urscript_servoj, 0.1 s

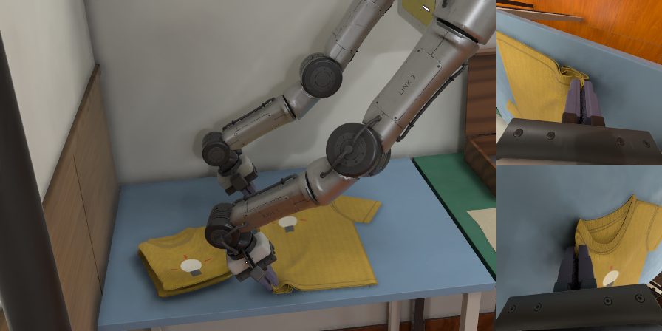R joints 31 -5 7 33 -8 -95 90, 446 -203 28, -52 0 -85, -85 0 52, 4. L joints 35 6 -43 34 40 -91 -73, 447 178 30, -51 0 -86, 86 0 -51, 4. Torso joints 555. Base. Camera 544 1344 907, -5 -89 -45, -99 9 -7
servoj([0.5381, -0.0803, 0.1228, 0.5782, -0.1443, -1.6571, 1.5698]) # right
rq_move(244) # right
servoj([0.6069, 0.1036, -0.7456, 0.5871, 0.7044, -1.5831, -1.2823]) # left
rq_move(245) # left
set_torso([0.555])
set_base([0.000, 0.000, 0.0000])

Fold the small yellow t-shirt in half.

servoj([0.5375, -0.0803, 0.1228, 0.5794, -0.1443, -1.6578, 1.5698]) # right
rq_move(184) # right
rq_move(185) # left
